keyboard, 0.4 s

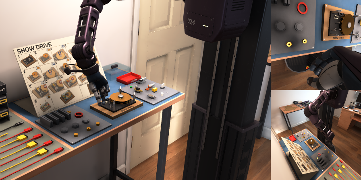R -99 615 1224, 34 69 -64, 24 59 77, 12, tips 13 27 104, 20 51 105, 5 52 105, -8 34 55, -18 33 50. Base. Camera 754, 2 41 91, 100 -6 0

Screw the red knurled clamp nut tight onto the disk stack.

> a62 f10 w84 i27 q4 j14
